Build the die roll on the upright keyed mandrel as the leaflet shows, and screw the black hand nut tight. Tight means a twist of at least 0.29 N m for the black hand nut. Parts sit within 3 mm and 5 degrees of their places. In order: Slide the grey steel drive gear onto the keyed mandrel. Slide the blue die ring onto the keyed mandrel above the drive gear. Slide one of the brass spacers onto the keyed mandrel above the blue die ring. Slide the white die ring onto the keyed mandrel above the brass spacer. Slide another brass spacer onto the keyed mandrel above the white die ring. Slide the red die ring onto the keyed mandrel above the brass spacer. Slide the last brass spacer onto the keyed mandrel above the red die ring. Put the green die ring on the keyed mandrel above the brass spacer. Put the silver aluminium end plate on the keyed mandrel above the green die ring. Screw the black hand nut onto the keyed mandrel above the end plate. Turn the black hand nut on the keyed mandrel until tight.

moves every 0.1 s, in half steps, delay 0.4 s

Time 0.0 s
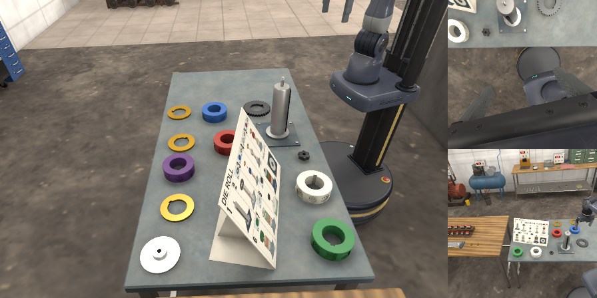C541 R590590521499600500469500595110e656542575

hold
R499494502
R499480502e500482500
R502464501e500464500
R502452501e500456500
R500450503e500458500
R499454502e498458499
R499458502e500458500
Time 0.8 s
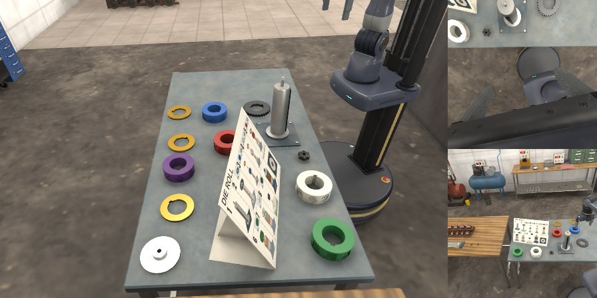C541 R590585521499600500469500595110e656538575

R500462500e500458500
R502474501e502462501
hold
hold
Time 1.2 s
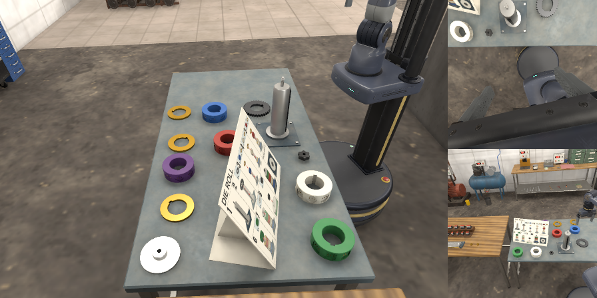C541 R590575521499600500469500595110e656529574

R499500502
hold
hold
R493510505500500500460
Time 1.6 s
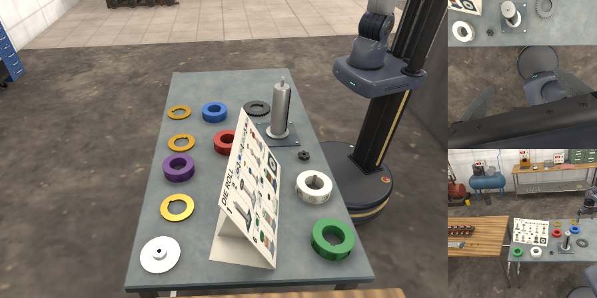C541 R590572521499600500469500595110e656524575

R487526510498500499460
R473550517498502499460
R463572524500502500460
R452592528500502500460
R447602532499504502460
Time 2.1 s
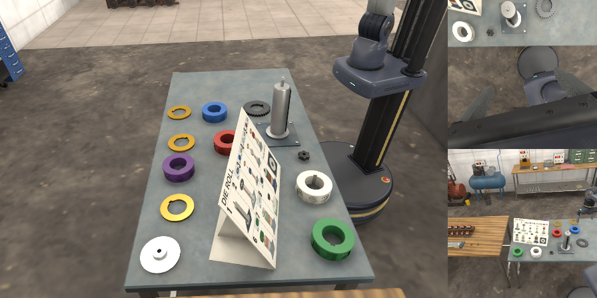C541 R589574522499600500469500595105e656524574

R445608533500504503460
R444608535502502501465
R443608533500502500500
R443608533
